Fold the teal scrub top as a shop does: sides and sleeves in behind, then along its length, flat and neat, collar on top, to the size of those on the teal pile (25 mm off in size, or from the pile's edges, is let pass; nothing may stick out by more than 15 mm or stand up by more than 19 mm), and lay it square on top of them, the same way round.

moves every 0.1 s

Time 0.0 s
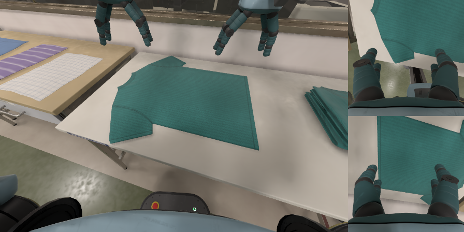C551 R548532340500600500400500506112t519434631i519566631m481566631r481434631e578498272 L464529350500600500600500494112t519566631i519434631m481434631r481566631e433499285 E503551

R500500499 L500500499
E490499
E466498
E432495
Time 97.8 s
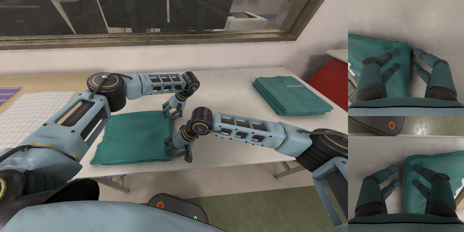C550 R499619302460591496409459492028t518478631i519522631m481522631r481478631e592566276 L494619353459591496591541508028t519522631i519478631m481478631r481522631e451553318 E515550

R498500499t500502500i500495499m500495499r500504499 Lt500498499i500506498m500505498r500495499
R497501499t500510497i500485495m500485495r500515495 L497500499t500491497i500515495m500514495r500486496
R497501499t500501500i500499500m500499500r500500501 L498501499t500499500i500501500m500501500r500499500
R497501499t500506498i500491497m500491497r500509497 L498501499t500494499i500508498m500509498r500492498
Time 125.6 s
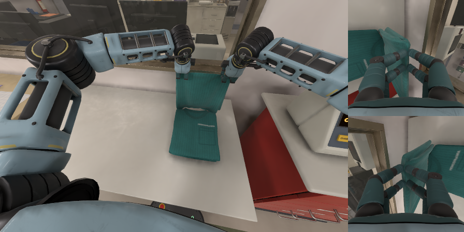C550 R562573374510579561488561422000t520489629i519505627m481507628r481491628e595535274 L511574382510579561512439578000t519511628i519495627m481492628r481508628e437530315 E515550

R497510481498500501500 L497511482498499500500
R497513480e509500494 L497513480
R497515479498500500500 L497514479498500501500
R497516478498500500500 L496516478498500501500
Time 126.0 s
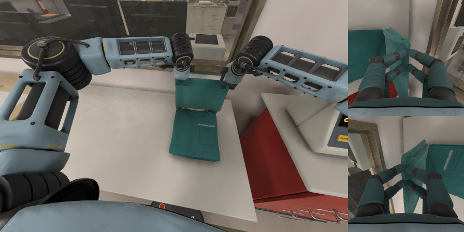C550 R561578368509580559487560421000t520489629i519505627m481507628r481491628e599535272 L510578376509580559512440579000t519511628i519495627m481492628r481508628e434531315 E515550

R497517476498500500500 L496517477
R496519475497500500500 L496519475498500500500
R496521475 L496521475497500500500
R496522474497500500500 L496522474
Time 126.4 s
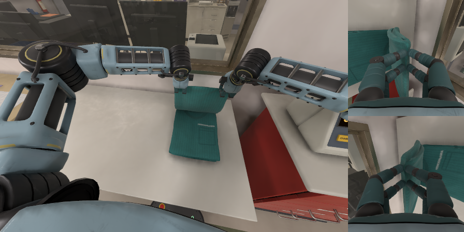C550 R560584361509581558487558420000t520489628i519505627m481507628r481491628e602537269 L509584369509581558512442580000t519511628i519495627m481492628r481508628e431533315 E515550

R496523474 L495523474497500500500
R496524473497499501500 L495523473497500501500
R496524472497499501500 L495524473
R496524472497500501500 L496524472497500501500
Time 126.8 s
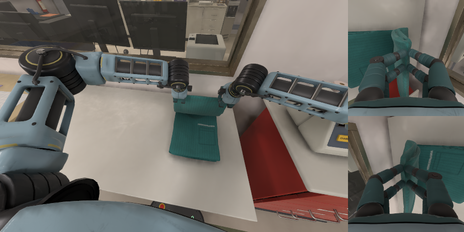C550 R559592352508583555487556418000t520489628i519505627m481507628r481491628e606539266 L508592360509583555513444582000t519511628i519495627m481492628r481508628e429535315 E515550

R496524472497500500500 L496525472
R495525473497500500500 L496525473497500500500e499507501
R495525473497500500500 L495525473497500500500e499507501
R495525473497500500500 L495524474497500500500e500507501
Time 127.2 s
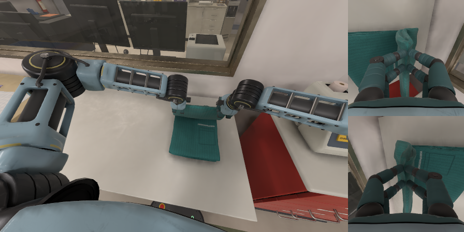C550 R557601344508584553487554417000t520489628i519505627m481507628r481491628e609542264 L506601352508584553513446583000t519511628i519495627m481492628r481508628e427538315 E515550

R496524474497500501500 L495524474497500500500e500508501
R496524474497500501500 L496524474497500500500
R496523475497500501500 L496524474497500501500
R496524474497500500500 L496524474497500501500
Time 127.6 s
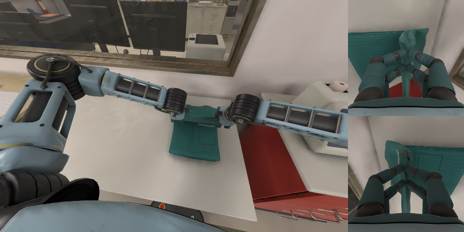C550 R556608336508586550486551415000t520489628i519505627m481507628r481491628e611545262 L505609344508586551513449585000t519511628i519495627m481492628r481508628e427540316 E515550

R496524474497500500500e504507496 L496524474497500501500
R496525474497500500500e503508497 L496525474496500500500
R496525474496500501500e504507496 L496525474
R496525474 L496525474496500500500
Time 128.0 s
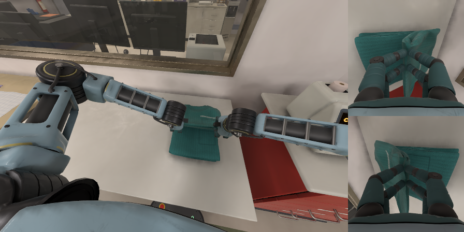C550 R555616329508587548486549414000t520489628i519505627m481507628r481492628e612548261 L504616337508588548513452586000t519511628i519495627m481492628r481508628e427544316 E515550

R496525475496500501500 L496525475497500501500
R495525475496499500500 L496524475496500501500
R496524476496499500500 L496524476497500501500
R496523476496500500500 L495524476496500501500
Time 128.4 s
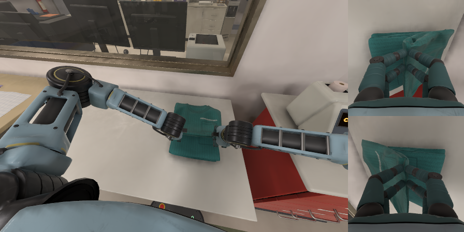C550 R553625320507590544486544411000t520489628i519505627m481507628r481492628e613551260 L503625328507589544514455588000t519511628i519495627m481492628r481508628e429548317 E515550

R497522478497500501500 L496523478497500500500
R497522479497500501500 L496521479496500500500e504509501
R497521481497500501500e499508500 L497520481
R497520482496500500500 L497519482496500501500
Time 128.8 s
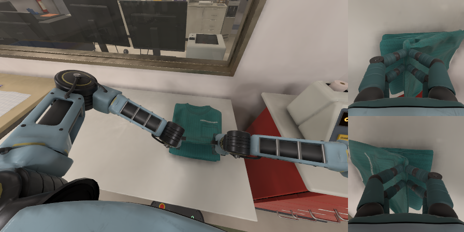C550 R553632314506591541486541410000t520489628i519505627m481507628r481492628e613554259 L502632322507591541514458590000t519511628i519495627m481492628r481508628e430551317 E515550

R497518484496500500500 L497518484
R497517485 L497518485497500501500
R497515487497500501500 L498516487497500500500
R498510490 L498511490
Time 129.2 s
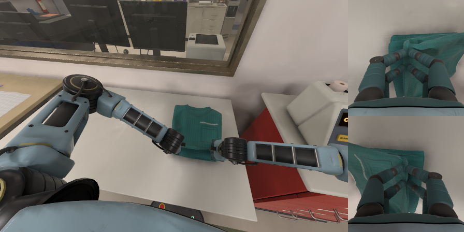C550 R552638309506592538486538409000t520489628i519505627m481507628r481492628e613557259 L501638317506592538514462591000t519511628i519495627m481492628r481508628e432555318 E515550

hold
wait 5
R500500499
R500500500
hold
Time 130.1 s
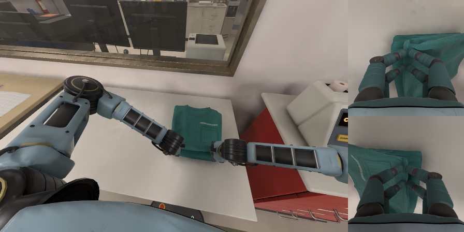C550 R552639309505593537485537408000t520489628i519505627m481507628r481492628e613558259 L501639317506593537514462592000t519511628i519495627m481492628r481508628e432556317 E515550

hold
R499500499
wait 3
R499504497 L499504497
R499508495499500500500 L499508495499500500500
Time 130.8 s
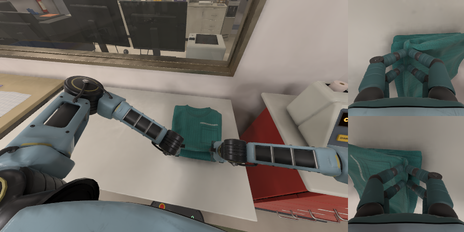C550 R552639308505593537485537408000t520489628i519505627m481507628r481492628e613558259 L501640316506593537514462592000t519511628i519495627m481492628r481508628e432556317 E515550

R499511494 L499511494
R499510495498500500500 L499511494498500500500
R499509496 L499509495
R499507496498500500500 L499507497498500500500
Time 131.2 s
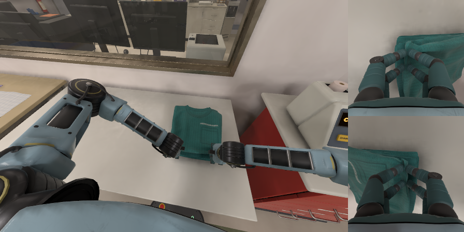C550 R551643307505593535485536408000t520489628i519506627m481507628r481492628e612560260 L501643315506593536514464592000t519511628i519495627m481492628r481508628e432558317 E515550

R499506497 L499506497
R500504497498499500500i500465470m500463469r500538469 L499505498498500501500
R500503498t499526484i500465471m500463470r500537470 L500504498498500501500i500535470
R500502498498500500500t499524486i500468475m500466474r500535474 L500502499497500501500t500476486i500533474m500536472r500464472
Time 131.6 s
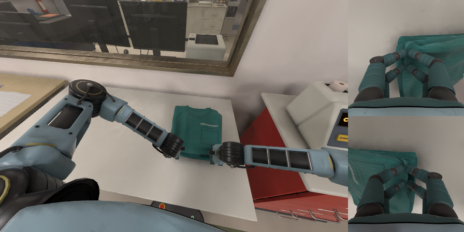C550 R552644307505594534486535407000t520490628i519506628m481507628r481491628e612560260 L501644315505594534514465593000t519510628i519494627m481492628r481508628e433559318 E515550

R499502499497500500500t499520490i500473481m500471480r500530480 Lt500479489i500530479m500532477r500468477
R499501499t499518491i500475484m500473483r500528483 L499502499497500500500t500480490i500528481m500530479r500470479
R499501499497500501500t499513495i500482490m500480489r500521489 L499502498t500485494i500520488m500523486r500477487
Rt499501500i500498499m500497498r500504498 L499501498497500500500t500498500i500503499m500505498r500495498
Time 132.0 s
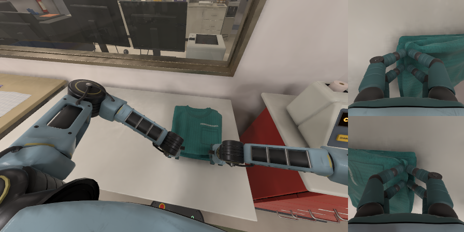C550 R551644307505595532485532406001t519490629i519506628m481508629r481491628e612560260 L501644315506594532514467593000t519510628i519494628m481491629r481508628e432558317 E515550

R500500499498500501500t499493502i500510503m500509502r500492502 Lt500507503i500490503m500492502r500508503
R500500499498500500500t499489502i500515503m500514502r500488503 L499501499497500501500t500511503i500485503m500488502r500513503
R500500499498500500500t500488503i500516503m500514502r500486503 Lt500512503i500483503m500487502r500515503
R500499499498500500500t500489502i500511501m500510501r500486502 L500500500498500501500t500511501i500490501m500491501r500514502
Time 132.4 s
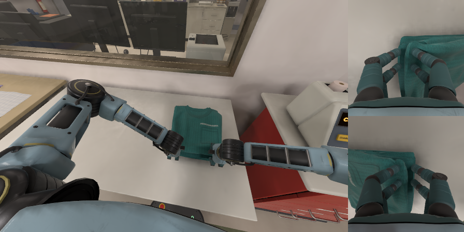C550 R551644306505595530485530406021t518481631i519518631m481518631r481483630e612560261 L500644314505595530514470594020t519519631i519482631m481482631r481517630e432558318 E515550

R500499499498500500500t500491501r500487501 L500500500498500501500t500510500i500494500m500494500r500513501
R500498500497500500500i500502500m500502500 L500498500497500500500i500498500m500498500r500511501
R500492501497500501500 L500493501497500500500m500499500r500508500
R500485503496500501500t500500499i500498500m500498500r500499500 L500486503496500500500i500502500m500502500r500501500
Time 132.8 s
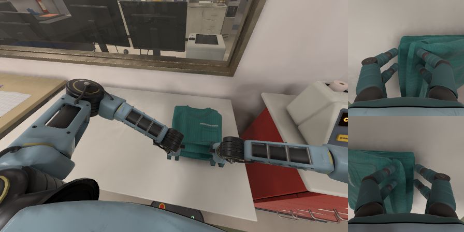C550 R551643306504596527485527405035t518472632i519523631m481523631r481471631e612559261 L500643314504596527514473595035t519528631i519477631m481477631r481530631e431558317 E515550

R500478505495500501500t500508498i500490497m500490497r500511497 L500478505495501501500t500491498i500512496m500513496r500485496
R500472507494500501500t500516496i500480493m500480493r500523494e499482504 L501472507494500501500t500481494i500525490m500525490r500470490
R500469508493500501500t500521493i500472487m500473487r500531488 L501469507493500501500t500474490i500534482m500534482r500461482
R501468508493500501500t500498501i500508502m500508502r500497502 L501468508493500501500t500503502i500490503m500490503r500505502e494481500
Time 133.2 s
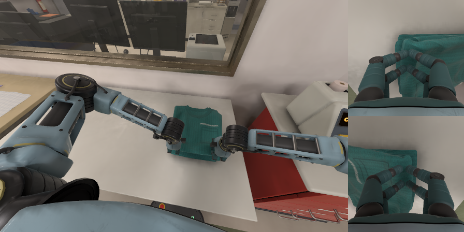C550 R552634308503598520485521403000t518489627i519503624m481504624r481492626e612554261 L501634316503598520515480597000t519510626i519499623m481496624r481507625e429553317 E515550

R501471507493500501500i500516505 L501471507493500501500t500512505r500516506
R501475506494500501500t500488504r500485505 L500475506494500501500
R500483504 L500483503
R500491502498500500500 L500491502
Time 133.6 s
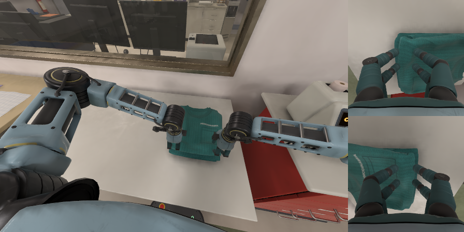C550 R552626310502599514485514402028t518477631i519522631m481522631r481478631e612550261 L501627318503599514515486598028t519523631i519478631m481478631r481522631e427548317 E515550

Lm500498500
hold
hold
hold
B503500501
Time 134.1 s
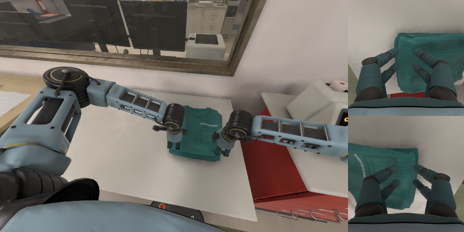C550 R552626311502599514485514402029t518477631i519523631m481523631r481477631e611550262 L501626319502599514515486598030t519523631i519477631m481477631r481523631e427548317 E515550

B512501503
B525502505
B537504508
R500502503 B544504509
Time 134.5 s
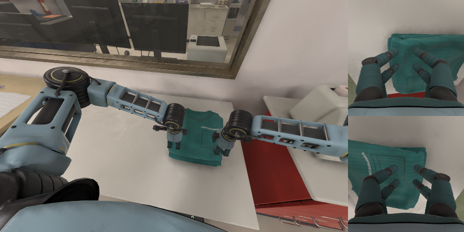C550 R552626312502599514485515402029t518477631i519523631m481523631r481477631e612550264 L501626320502599514515485598030t519523631i519477631m481477631r481523631e428548319 E515550

B545504510
B540503509
L499498495 B530503507
B518502503
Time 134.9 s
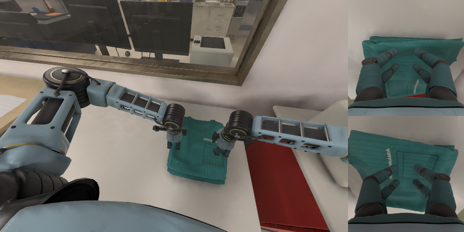C551 R552626309502599513485514402029t518477631i519523631m481523631r481477631e611549260 L501627318502599513515486598030t519523631i519477631m481477631r481523631e427548315 E515550

hold
hold
hold
hold
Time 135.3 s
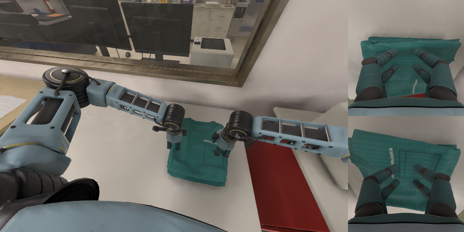C550 R552626310502599514485514402029t518477631i519523631m481523631r481477631e612550262 L501626318503599514515486598030t519523631i519477631m481477631r481523631e427548317 E515550

hold
hold
hold
hold
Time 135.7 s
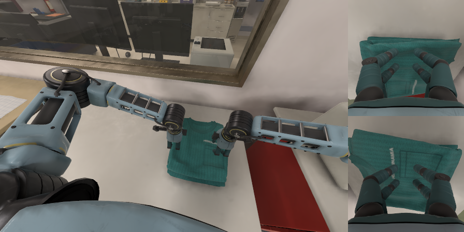C550 R552626310502599514485514402029t518477631i519523631m481523631r481477631e611550261 L501626318502599514515486598030t519523631i519477631m481477631r481523631e427548316 E515550

R503500506499500500500i500499500m500499500r500501500 L502500507499500500500i500501500m500501500r500499500
R507501515498501500500t500501500 L505501517498501500500t500499500
R510502523497501501500t500504499i500494498m500494498r500506498 L508501525497501501500
R511502525497501501500t501500500i500500501m500500501r500500501 L509501528497501501500i500501500m500501500r500499500
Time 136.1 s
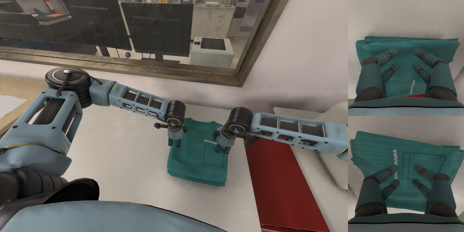C550 R554627314502599512484512402027t518478631i519521631m481521631r481479631e611550263 L503627323502599512516488598028t519522631i519478631m481478631r481522631e429549317 E515550

R512501525t500500501i500501500m500501500r500499500 L509501528
R512500524498501500500t500500501i500501501m500501501r500499501 L509501527498501500500i500501500m500501500r500499500
R512500524498501500500i500501500m500501500r500499500 L508501526498501500500
R511501523497501500500 L507501525497501500500
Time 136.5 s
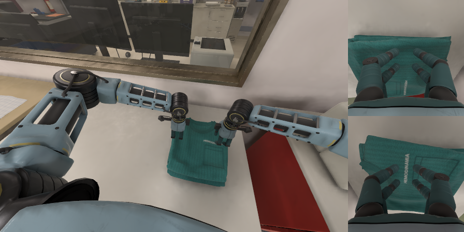C550 R558627322501600509483509402026t519479631i519521631m481521631r481479631e609551265 L505627332501600509517491598027t519522631i519479631m481479631r481521631e432550318 E515550

R508501517 L505500518
L503500510
Rt500499500 L501499503
hold
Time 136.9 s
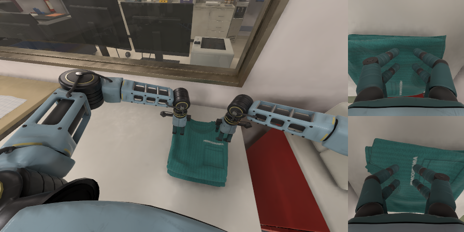C550 R560627326501600506483507402026t519479631i519522631m481522631r481478631e607551266 L507628336501600506517493598027t519522631i519479631m481479631r481521631e434551318 E515550

hold
hold
R503500508499500500500t500501500m500499500r500501500 L502500508499500500500t500499500
R507501516498501501500t500502500i500499500 L505501517t499500500r500499500
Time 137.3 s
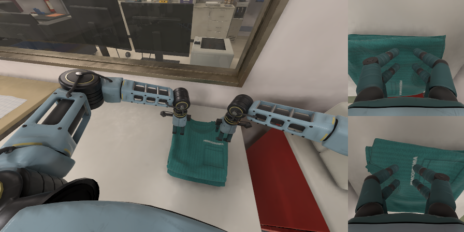C550 R560627327501600507483507402027t519478631i519522631m481522631r481478631e607551267 L507627337501600507517493598027t519522631i519479631m481479631r481521631e434551318 E515550

R510501522t500501500 L508501524498501501500t500497499i500506498m500506498r500494498
R511501524498501501500t500501500 L508502527497501501500t500501500i500500501m500500501r500499500
R512501524498501500500r500501500 L509501527497501501500t500497499i500505499m500505499r500495499
R511501524497501500500t500501500 L509501527497501500500t500501501i500498501m500498501r500502501
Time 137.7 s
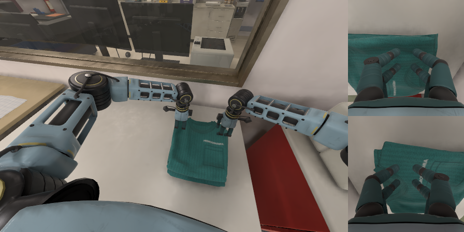C550 R563628335500600504481504402025t519480631i519521631m481521631r481479631e603553270 L510628345500600503518497598024t519521630i519481631m481481631r481518630e440552318 E515550

R511501524497501500500i500499500m500499500 L508501527498501500500t500497500i500504499m500504499r500496500
R511501523 L507501526498501500500t500500501i500498501m500498501r500503501
R508501517499500500500 L505500518
R504500509
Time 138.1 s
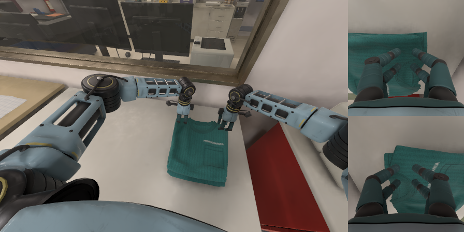C550 R567629342500600500481500402023t519480631i519520631m481520631r481480631e598554274 L512629353500600500519500598022t518520631i519481631m481481631r481519631e447555318 E515550

R501499502500500500500 L501499502
Li500499500m500499500
hold
hold
